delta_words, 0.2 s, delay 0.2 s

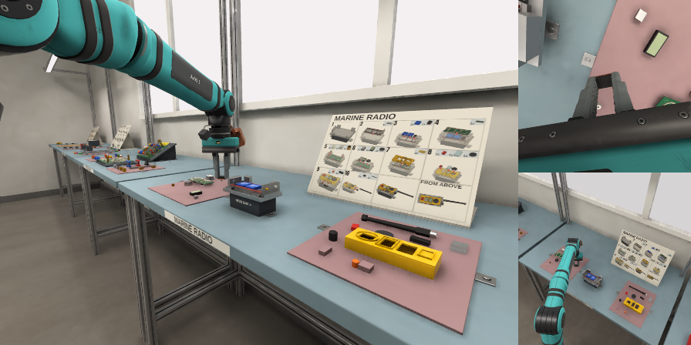R -123 149 767, 0 100 0, -98 0 19, 21. Camera 216, 0 18 98, 100 1 0

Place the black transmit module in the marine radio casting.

R right 75 up 50 near 95 ccw 34 close 11
